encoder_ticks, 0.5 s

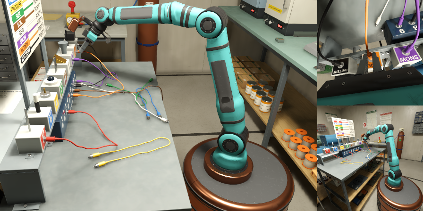R joints 30 14 86 25 49 -43, 839 -364 978, 61 2 -79, -3 100 0, 13. Base. Camera 594 1147 1521, -10 -86 -51, -99 10 4
2388,2208,3022,2334,2611,1560,13,0,0,2048

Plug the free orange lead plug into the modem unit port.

2380,2225,3001,2327,2611,1572,0,-1,0,2047
